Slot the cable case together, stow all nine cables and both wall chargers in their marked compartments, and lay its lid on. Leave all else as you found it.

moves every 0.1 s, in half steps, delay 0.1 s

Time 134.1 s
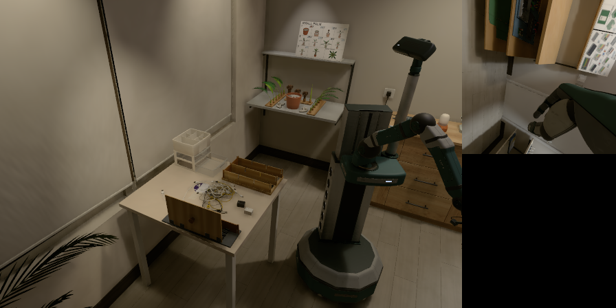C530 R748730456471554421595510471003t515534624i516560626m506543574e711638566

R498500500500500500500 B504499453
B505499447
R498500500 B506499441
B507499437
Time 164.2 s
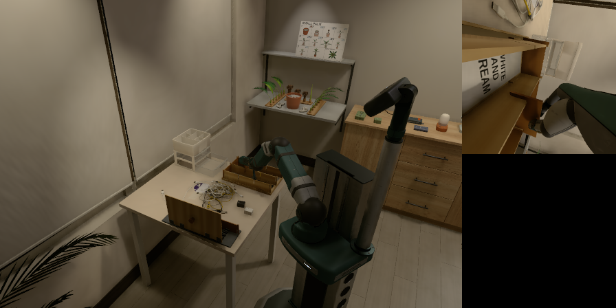C530 R529758680533552579410490544000t516538624i516553625m506544566e557668568

Rt500507498i501494498
Rt500508498i501493498m500500498
Rt501508497i502491497
Rt501509497i502490496m500500498
R501492502m500500498
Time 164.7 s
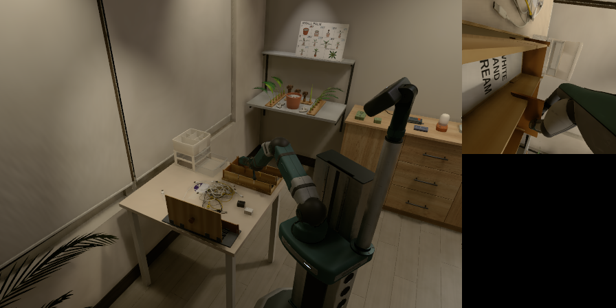C530 R529758680533552579411490544000t515539624i517553625m507545564e557668568

R501484502
R501484504t501508497i501492497
R502494506t500505499i500495499
R503500503500500500500t500504499i500496499m500500502
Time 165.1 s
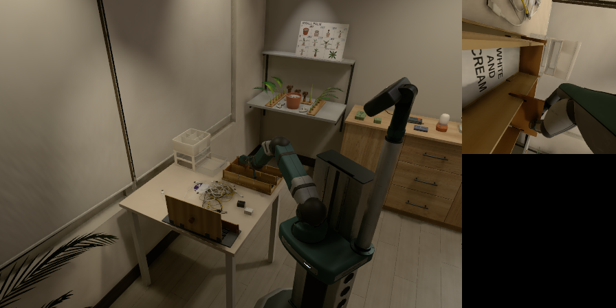C530 R529756681533552579411491544000t515538624i517553625m507545563e557667568

R500504500
R498502494m500500503
R495504491t501504499
R497504497
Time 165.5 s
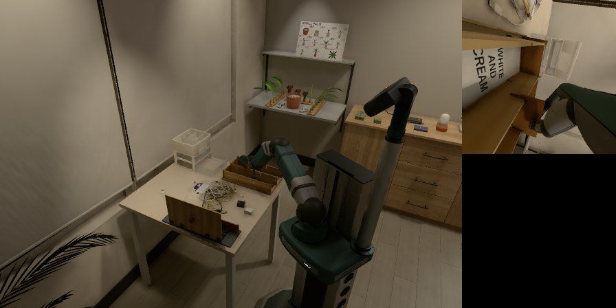C530 R529756681533552579411490544000t515538624i516553626m507544566e557668568

R502504506
R501504502
R498504494
R498504494
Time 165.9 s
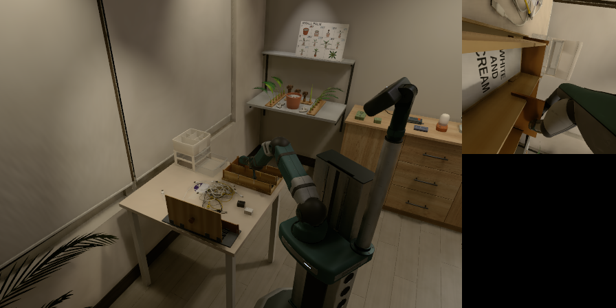C530 R529757680533552579410490544000t515538625i516553625m507544566e557668568

R501504502
R503504503
R501504502
hold
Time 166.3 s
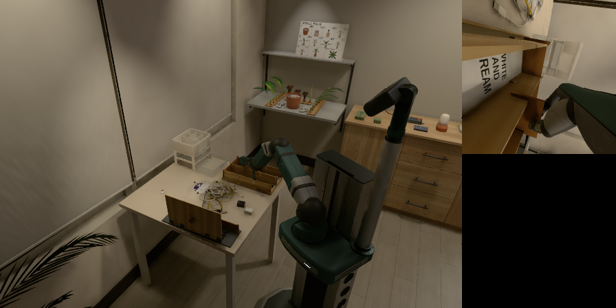C530 R529758680533552579411490544000t515538625i516553625m507544566e557669568

Rt501505498
Rt501507498i501494498
Rm500500499
Rt501509498i501492497m500500498
R498506501494500500500t502510497i502491496m500500497
R500510503489502499500i502490496
R501514504484502500500
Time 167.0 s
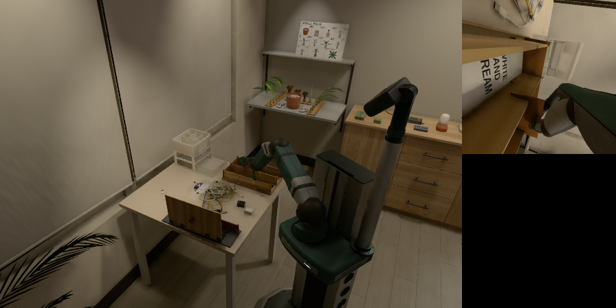C530 R529758680533552578411491544000t515539624i516553625m507545564e557669568

R500518506484502500500
R500520503490502501500
R500518500
R499518498
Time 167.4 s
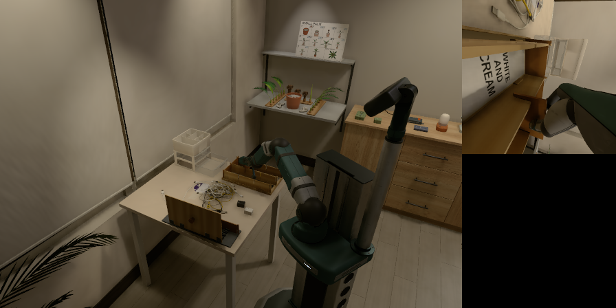C530 R529761681534559573411495546000t514539624i517553625m507545563e557670569

R500516500
hold
R500512500
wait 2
R500506500
R499502498
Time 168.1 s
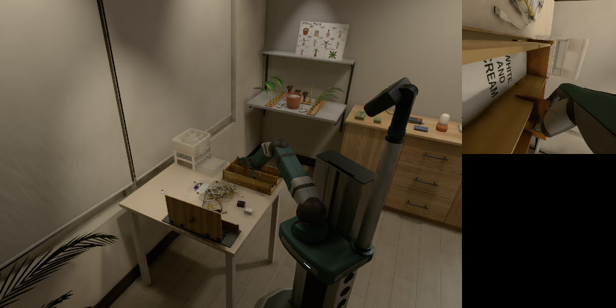C530 R529762681534559573411494546000t514539624i517553625m507545563e557670569

R497502497t504510497i501491497
R498504494
R500506500
R502508506
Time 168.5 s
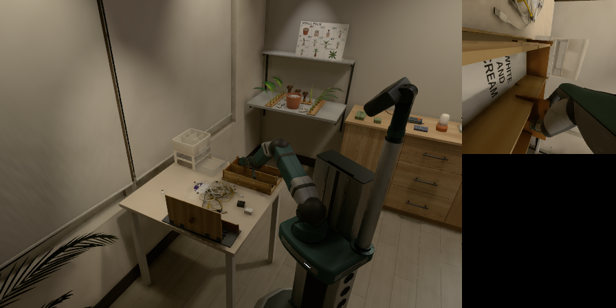C530 R529762681534559573411495546000t515539624i516553625m507545563e557670569

R501510502
R497512497
R497512497
R500512500
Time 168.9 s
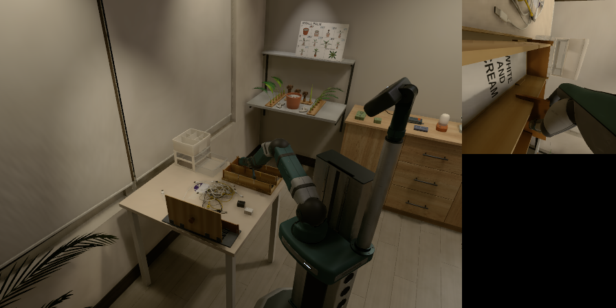C530 R529762681534559573411494546000t515538624i516553625m507545563e557670569

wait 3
R500506500t502505498i501496498
R500502500t500499500i500499500
R500500500t500498500i500502500
R500500500t500496500i499504500
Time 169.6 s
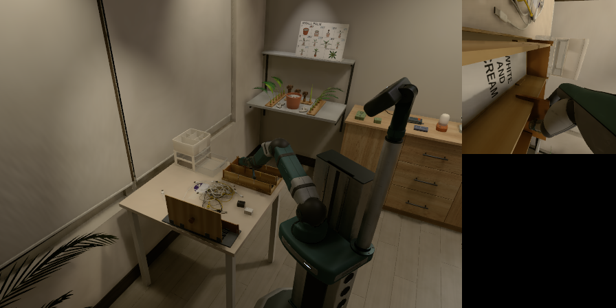C530 R529762681534560573411495546000t515538624i516553625m507545563e557670569

R500498500t500495500i499506500m500500502
R501496502t500497500i499506500m500497505
R502488506m500499509
R506480510m500500505
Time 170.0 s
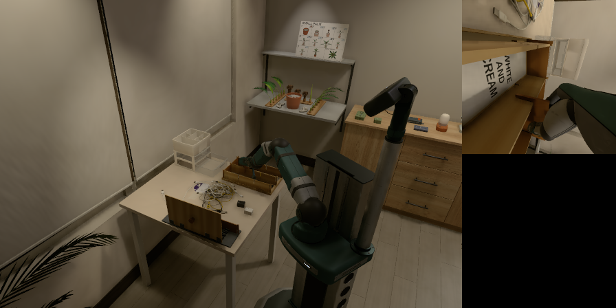C530 R529762681534560573411495546003t515533624i516559625m507544565e557670569

R507476515500502500500m500500503
R507478515m500500503
R506486510
R503494503
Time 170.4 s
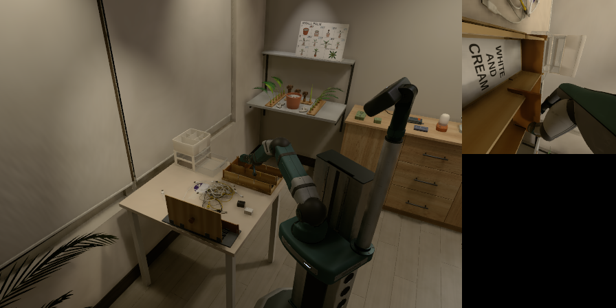C530 R531757684535560572412495547004t515533624i515561625m507543572e558669568

Rm499501501
hold
Rt500505500i500495500
R499502498m500500501
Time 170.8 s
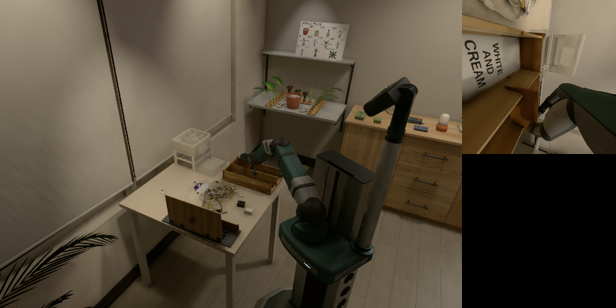C530 R531757684535560572412495547004t515533624i515561625m506544574e558669568

R499504496t501505500i501495500
Rt501505500i501494500
Rt500505500i501495500
Rt500502499i500497499
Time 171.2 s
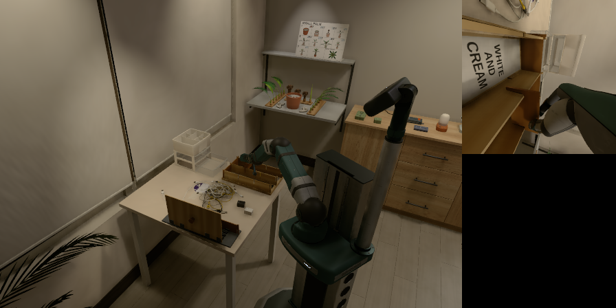C530 R531757683535560572412495547000t515539625i516555626m506543574e558668568

Rt501507497i501493497m500500498
Rt501512495i502489495m500500497
Rt502516494i502490495m500500497
R501500502m500500497
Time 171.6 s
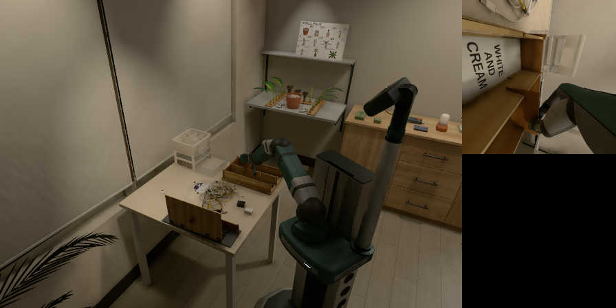C530 R531757683535560572412495547000t515538624i517552626m506544572e558669568

Rm500500497
R501500504t501513495i502489495m500500497
R501502504
R500504503t501512496m500500497
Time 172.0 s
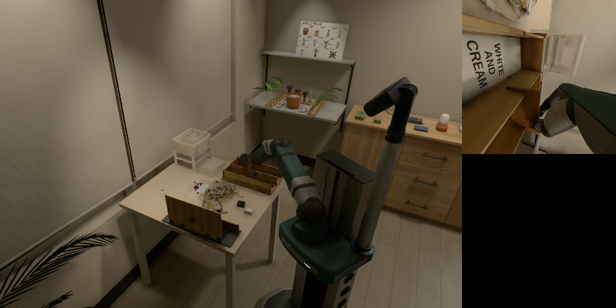C530 R531757684535560572412495547000t515540624i517553625m506544568e558669569

R499504498
R500504500m500500497
R500506503
R500506503m500500497
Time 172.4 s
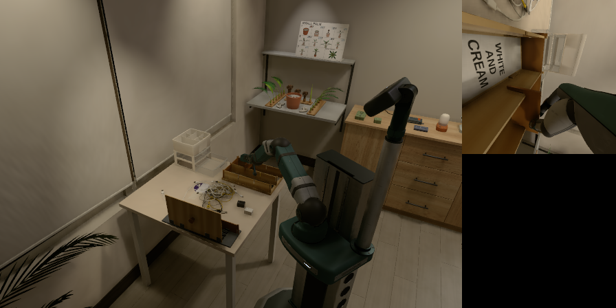C530 R531758684535559572412495547000t515540624i517553625m506544565e558669569

R499506498
R499506498
R500506500t502512496m500501499
hold
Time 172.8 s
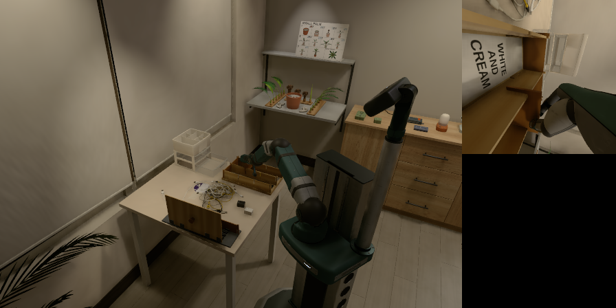C530 R531759684535560572412495547000t515540624i517553625m506544563e558671569

R500504500
hold
hold
hold
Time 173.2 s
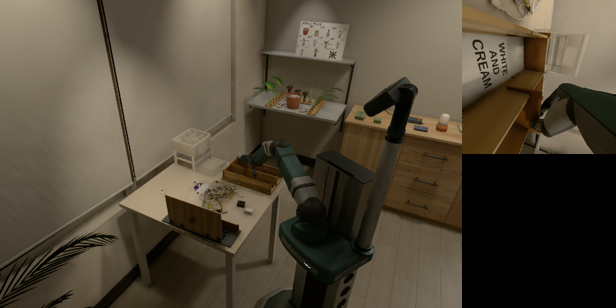C530 R531760684535560572412495547000t515540624i517553625m506545563e558671569

R500504500
R500508500500500500500
R500510500
R499510498
R500510500
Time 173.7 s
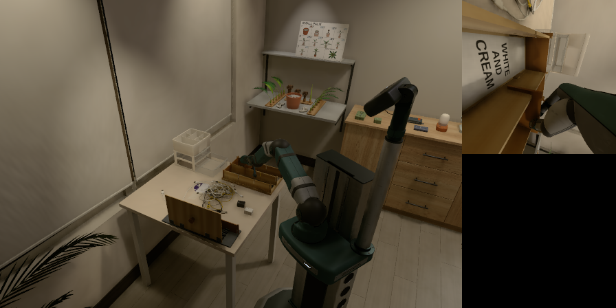C530 R531761684535560572412495547000t515540624i517553625m506545563e558672570

R500512500
R500510500
R500508500
R500506500
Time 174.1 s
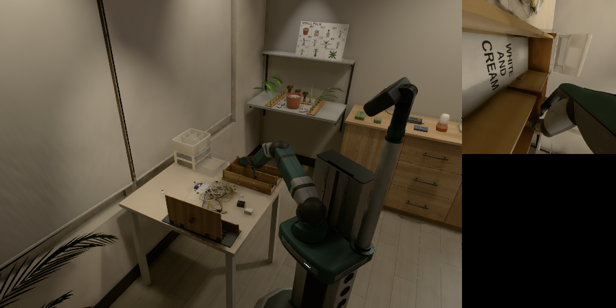C530 R531763684535560572412495547000t515540624i517553625m506545563e558673570

R500506500
hold
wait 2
Rt501506498i500494498
Rt499500500i500499500
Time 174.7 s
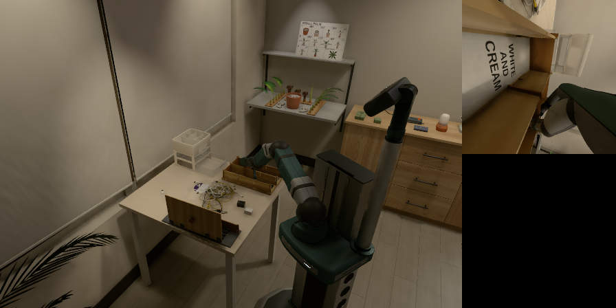C530 R531764684535560572412495547000t515540624i517553625m506545563e558674570

Rt500498500i500502500
Rt500496500i500504500
R500498500
hold
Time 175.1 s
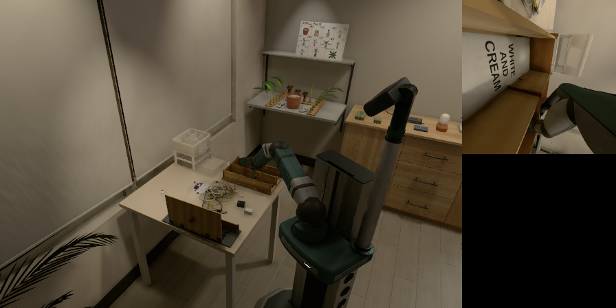C530 R531764684535560572412495547000t515537624i517556625m506545563e558674570

Ri499502500m500499505
Rt500499500m500499504
R500498500m500499508
R500492500t500499500i500501500
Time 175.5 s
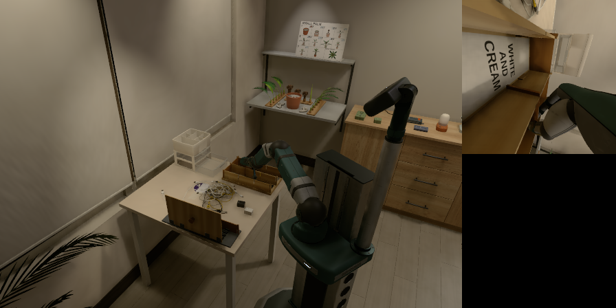C530 R531764684535560572412495547001t515535624i516559625m506544566e558674570

R500484500m500501504
R500474500m500500502
R500456500m500500502
R500432500m500500502
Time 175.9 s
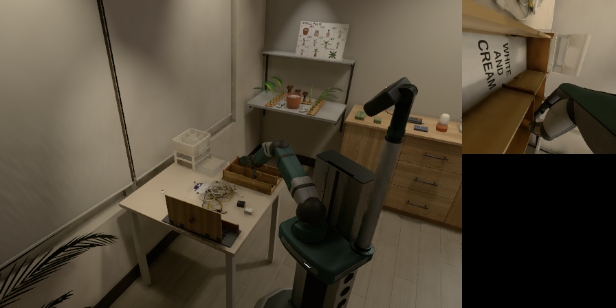C530 R531760684535560572412495547002t515534624i516560625m506543572e558670569

R500412500m500500502
R500400500
R500418500
R502458499
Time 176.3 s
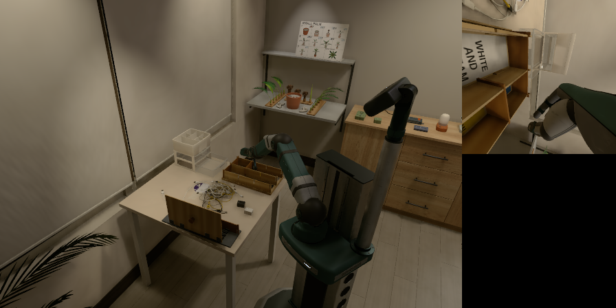C530 R531744684535559572412495547002t515534624i516560625m506543574e559661565

hold
hold
hold
hold
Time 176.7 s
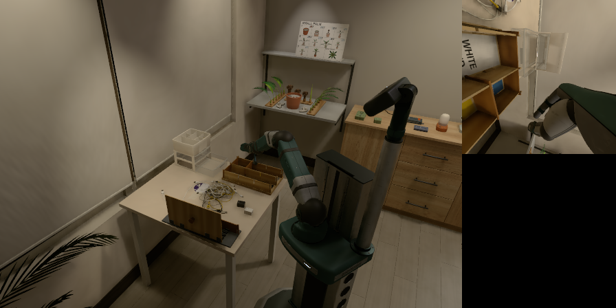C530 R531739684535560572412495547002t515534624i516560625m506543574e560658564

R461496470498494501500
R424494441498488501500
R401490424498484501500
R404494424497484503500
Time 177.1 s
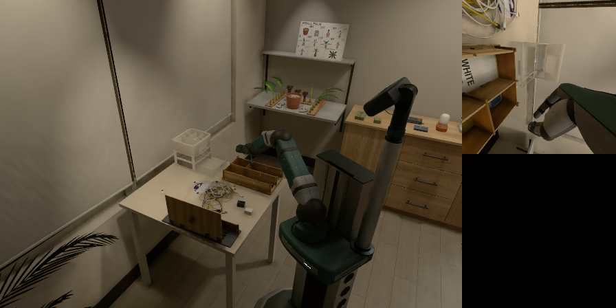C530 R519738674530560574409495541002t515534624i516560625m506543574e556653559

R404494427497484503500
R403492425498484504500
R401492424497484503500
R401492424497482503500
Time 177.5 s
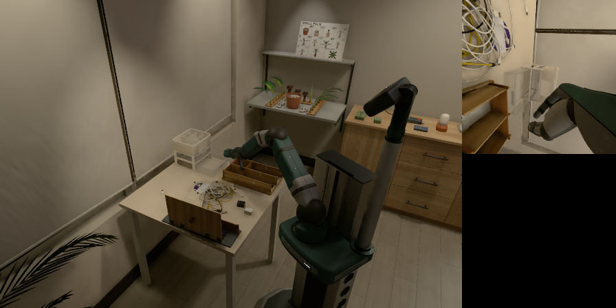C530 R501737661521562576405493532002t515534624i516560625m506543574e551649554

R403492425497482503500
R403494425497482503500
R403494425497482503500
R403492425497482503500
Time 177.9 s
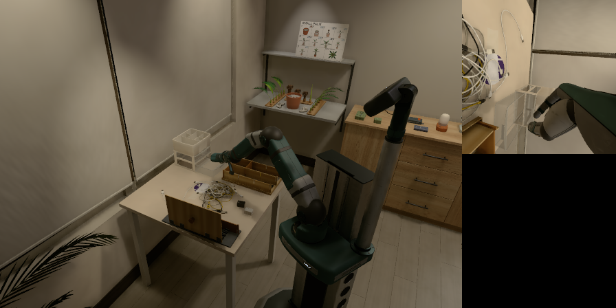C530 R479735644510564577402493518002t515534624i516560625m506543574e542645546

R405492426497482503500
R407494427497482503500
R408494429497484503500
R408492429497484503500
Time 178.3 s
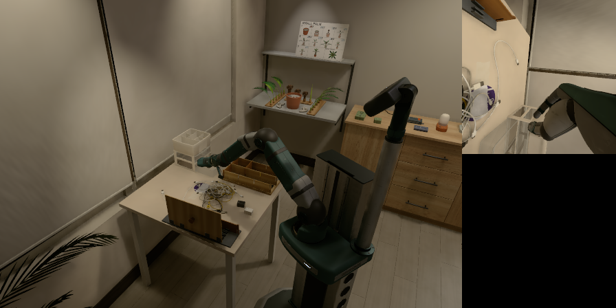C530 R460734630500565576401491507002t515534624i516560625m506543574e536644540

R408492429498484501500
R408494429498484501500
R408494429497484503500
R409494430496484501500
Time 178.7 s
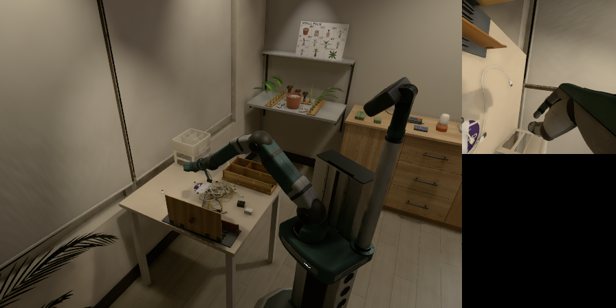C530 R444733617491566575401490497002t515534624i516560625m506543574e531645536

R411492429497484500500
R411494429498484501500
R409494427497486503500
R408494429497486503500
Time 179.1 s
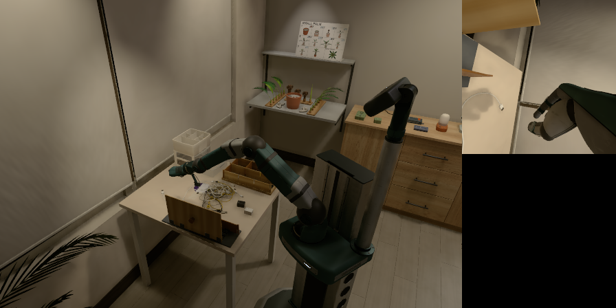C530 R425732603483567572401490486002t515534624i516560625m506543574e525648531

R408492429496486501500
R416492432498486501500
R446496454
R478498480
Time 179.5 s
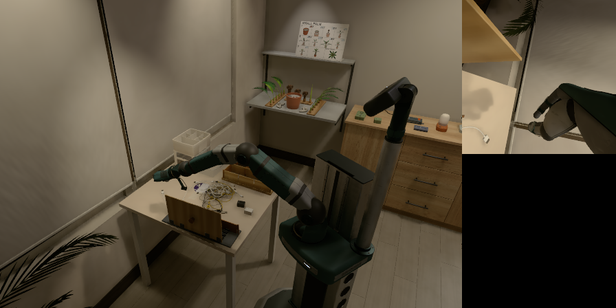C530 R407730589476569569403489477002t515534624i516560625m506543574e516654526

hold
R500498497500500500500
hold
R500500500
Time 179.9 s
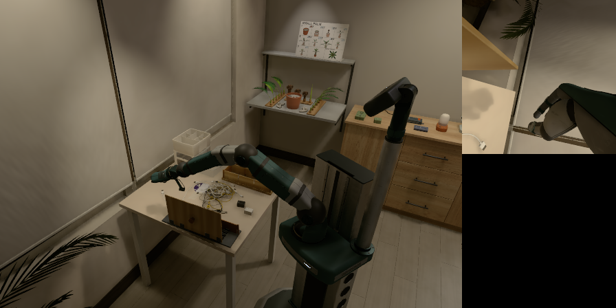C530 R406730588476569568403489477002t515534624i516560625m506543574e516654526

B497500503
B491500507
B483500512
B476500517
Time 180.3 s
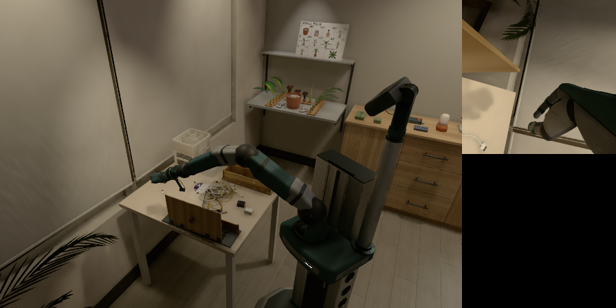C530 R407730587475569568404489476002t515534624i516560625m506543574e517654526

B470499522
R500500497 B464499527
B457499530
B451499533
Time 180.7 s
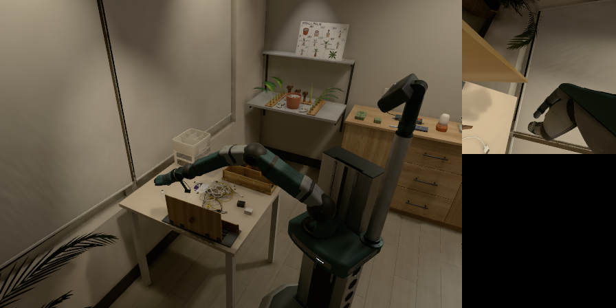C530 R414730581470569566406489468002t515534624i516560625m506543574e529654528

B446498538
R499498498 B441498543
B437497545
B433497547
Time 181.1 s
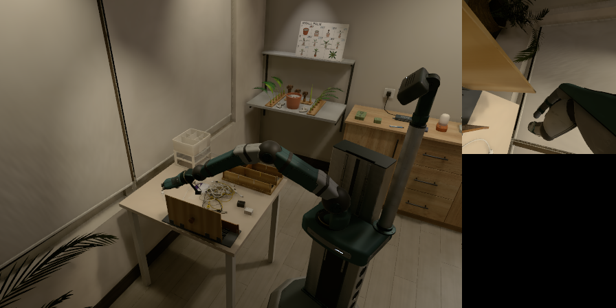C530 R425730573462569562410489457002t515534624i516560625m506543574e546654534

B430497549
B427497550
B425496553
B423496554
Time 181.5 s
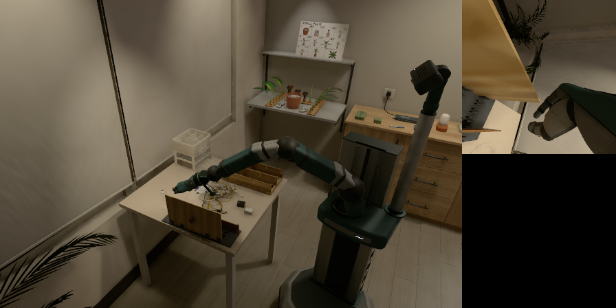C530 R438730566455569557416489446002t515534624i516560625m506543574e560654541

R499500498500500500500 B423496553
B423496552
B424496553
B425496552
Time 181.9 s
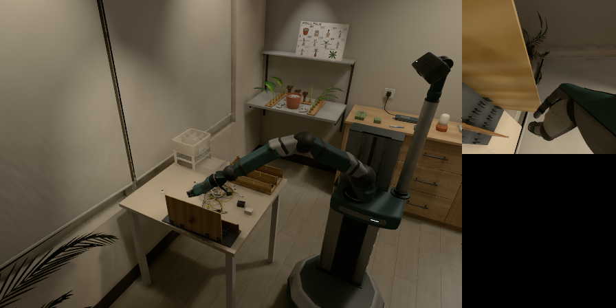C530 R456730559446569549426489434002t515534624i516560625m506543574e580654553

B427496551
B429497548
B432497546
B436497544
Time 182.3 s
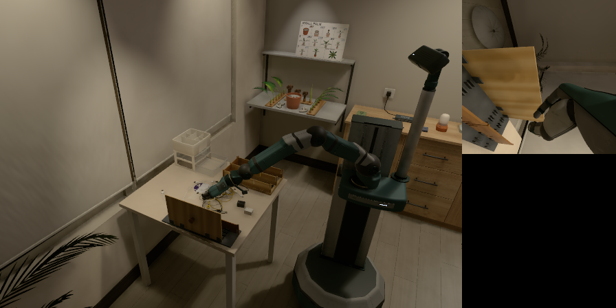C530 R473730556440569541436489424002t515534624i516560625m506543574e597654568

B441497542
B445498538
R500500502 B451498534
B456498530
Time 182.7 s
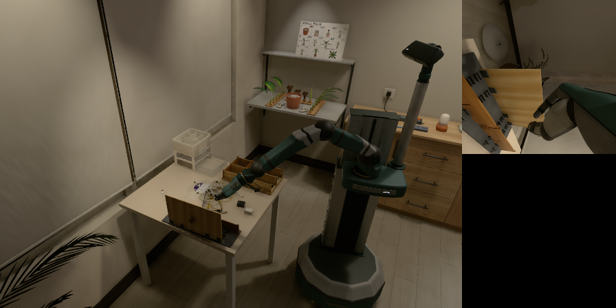C530 R487730555435569533446489417002t515534624i516560625m506543574e609654582

B462498526
B469499520
R498502500 B476499515
R498502500 B483499511
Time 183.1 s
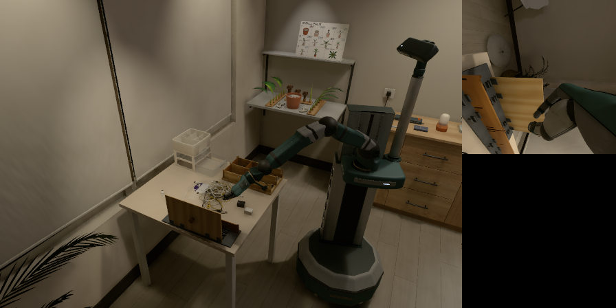C530 R496730555433569528452489413002t515534624i516560625m506543574e616654592

B490499508
hold
hold
hold
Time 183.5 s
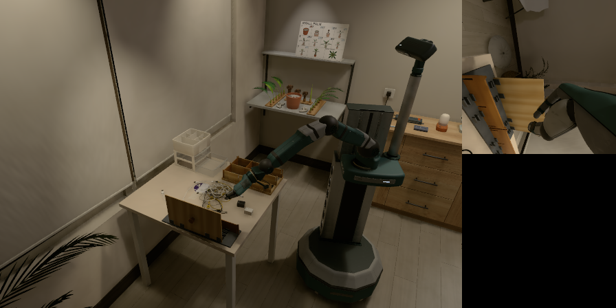C530 R497730556433569528453489413002t515534624i516560625m506543574e618654596

hold
hold
hold
hold
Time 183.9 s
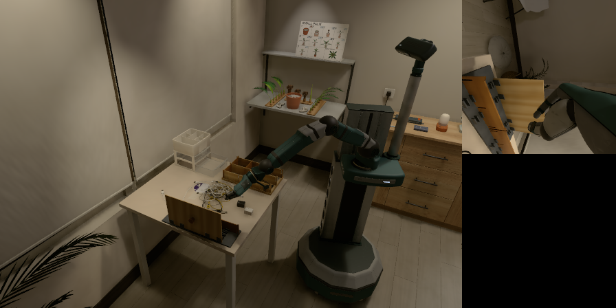C530 R498730555433569527453489412002t515534624i516560625m506543574e618654596

hold
hold
R495534493500498502500 B500500500
R488568486502498502500
R484592484502496502500
